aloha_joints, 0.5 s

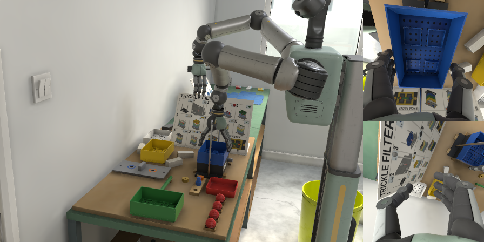R joints 132 38 -140 90 -70 32 17, 574 -341 330, -1 -1 -100, -45 89 0, 44, tips 0 -32 145, 23 30 147, 0 30 147, -23 30 147. L joints 102 -11 -119 92 -59 10 13, 425 -107 131, 2 1 -100, 100 0 2, 123, tips 0 69 147, 23 -70 148, 0 -71 148, -23 -71 148. Torso joints 771. Base. Camera 151 1503 739, 25 -92 -29, -96 -28 4
[1.785, -0.198, -2.079, 1.612, -1.024, 0.169, 0.232, 0.97, 0.000, 0.069, 0.147, 0.023, -0.070, 0.148, 0.000, -0.071, 0.148, -0.023, -0.071, 0.148, 2.303, 0.657, -2.438, 1.573, -1.215, 0.556, 0.300, 0.35, 0.000, -0.032, 0.145, 0.023, 0.030, 0.147, 0.000, 0.030, 0.147, -0.023, 0.030, 0.147, 0.771, 0.000, 0.000, 0.000]

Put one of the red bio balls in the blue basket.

[1.834, -0.191, -2.058, 1.636, -1.031, 0.205, 0.248, 1.00, 0.000, 0.073, 0.145, 0.023, -0.073, 0.147, 0.000, -0.072, 0.147, -0.023, -0.072, 0.147, 2.304, 0.657, -2.438, 1.572, -1.217, 0.558, 0.298, 0.35, 0.000, -0.031, 0.145, 0.023, 0.030, 0.147, 0.000, 0.030, 0.147, -0.023, 0.030, 0.147, 0.770, 0.000, 0.000, 0.000]
